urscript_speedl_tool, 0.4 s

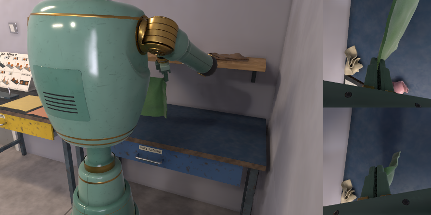R 32 340 1311, 15 91 40, 15 38 -91, 3. L -161 339 1384, 15 91 40, -33 42 -84, 3. Base. Camera 1390, 1 36 93, 100 -2 0

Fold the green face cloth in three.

speedl(in_tool([-0.017, 0.046, 0.040, -0.01, 0.17, 0.00]), a=5) # right
rq_move(254) # right
speedl(in_tool([0.006, 0.041, 0.040, -0.01, 0.01, 0.00]), a=5) # left
rq_move(255) # left
set_base([0.000, 0.000, 0.000])
